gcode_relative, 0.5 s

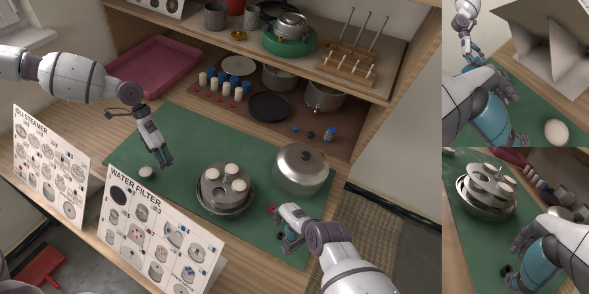R 620 -299 73, 0 1 -100, 69 72 0, 38, tips 21 29 153, 34 87 154, 9 87 155. L 570 217 126, 2 0 -100, 19 98 0, 70, tips 21 -13 153, 34 -103 155, 9 -103 155. Base. Camera 201 -303 926, 53 34 -77, 58 -82 3

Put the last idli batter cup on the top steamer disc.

T1 G91 G1 X0.0 Y0.0 Z0.0 A0.0 B0.0 C0.0 S38.6
T2 G91 G1 X-32.6 Y33.6 Z-46.7 A0.0 B0.0 C-5.9 S70.2
